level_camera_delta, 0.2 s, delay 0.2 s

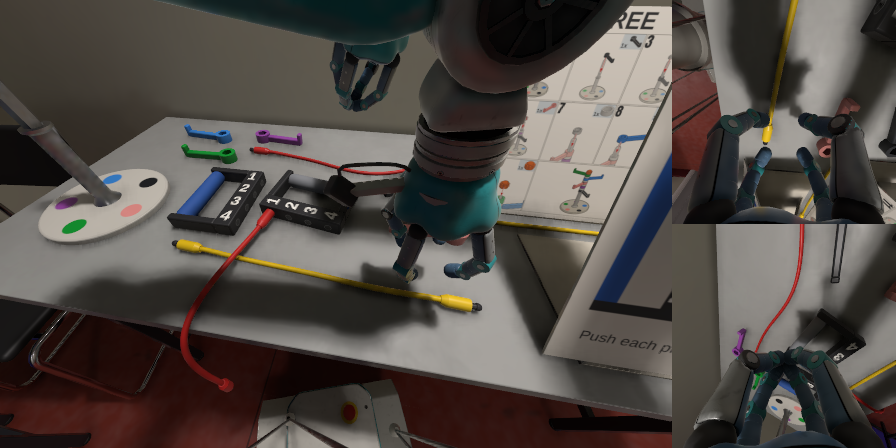R 24 125 360, -19 93 32, -56 17 -81, 1, tips 0 -7 122, 8 0 122, 0 6 122, -8 0 122. L 104 215 148, 13 99 1, -70 9 71, 46, tips 0 30 123, 30 0 123, 0 -29 123, -30 0 123. Base. Head -8 48. Camera 294, 0 74 67, 100 0 0

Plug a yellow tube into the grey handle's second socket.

R501500500500500500499t500502499i494500497m500498499r507500497 L501500499t500500500i500500500m500500500r500500500 B506508395 E501500
